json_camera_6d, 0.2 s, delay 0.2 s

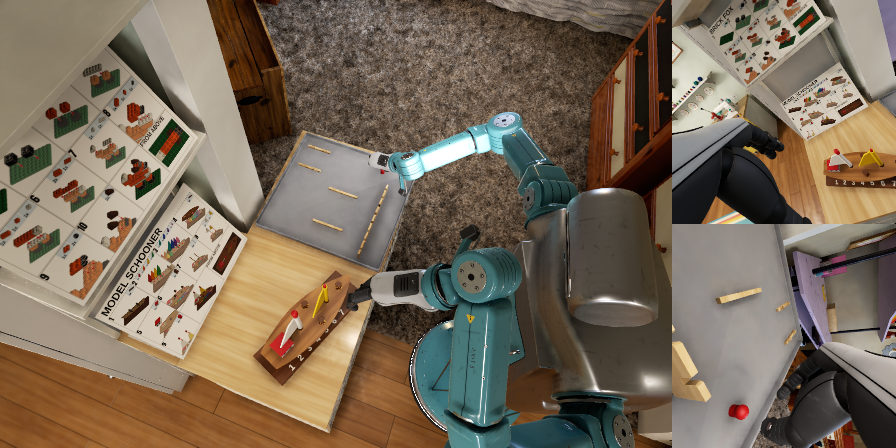R 161 -211 1463, 20 -9 98, -93 -32 16, 15, tips 15 25 125, 15 68 126, 6 44 74. L 91 136 722, 1 47 88, 100 6 -4, 96, tips 15 12 123, 21 -106 124, 4 -106 125. Base. Camera 1273, 0 -47 -88
{"right": {"position": [0.161, -0.211, 1.463], "rotation": [-0.295, 0.944, 0.149, -0.935, -0.318, 0.160], "gripper": 0.015, "thumb": [0.015, 0.025, 0.125], "index": [0.015, 0.068, 0.126], "middle": [0.006, 0.044, 0.074]}, "left": {"position": [0.091, 0.136, 0.722], "rotation": [0.073, -0.883, 0.464, 0.997, 0.062, -0.039], "gripper": 0.096, "thumb": [0.015, 0.012, 0.123], "index": [0.021, -0.106, 0.124], "middle": [0.004, -0.106, 0.125]}, "base": [0.000, 0.000, 0.000]}

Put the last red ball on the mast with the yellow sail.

{"right": {"position": [0.169, -0.208, 1.487], "rotation": [-0.311, 0.938, 0.152, -0.927, -0.335, 0.169], "gripper": 0.015, "thumb": [0.015, 0.026, 0.125], "index": [0.015, 0.067, 0.126], "middle": [0.006, 0.044, 0.074]}, "left": {"position": [0.091, 0.136, 0.722], "rotation": [0.072, -0.882, 0.465, 0.997, 0.062, -0.039], "gripper": 0.096, "thumb": [0.015, 0.012, 0.123], "index": [0.021, -0.106, 0.124], "middle": [0.004, -0.106, 0.125]}, "base": [0.000, 0.000, 0.000]}
